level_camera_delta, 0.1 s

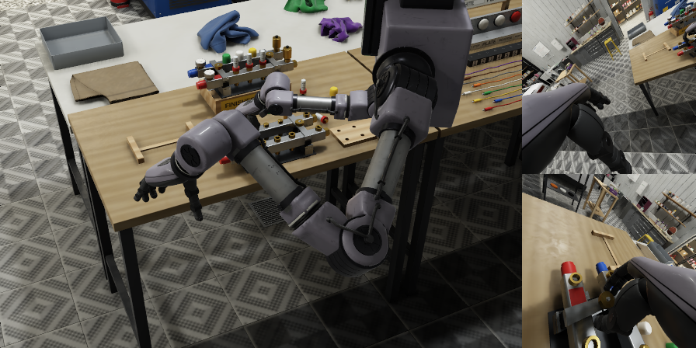R -60 1245 1805, 0 100 0, -92 0 39, 45, tips 15 13 124, 23 73 125, 5 73 125, -11 40 66, -27 38 59. L -172 878 1041, 0 100 0, 76 0 -66, 96, tips 15 12 123, 26 -105 124, 5 -106 125, -16 -106 122, -40 -102 103. Base. Camera 1335, 0 61 79, 100 1 0

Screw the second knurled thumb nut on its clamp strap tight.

R499500499501486499497t499505500i500500500m500501500r500500500l500500500 L499499500500500500500t500500500
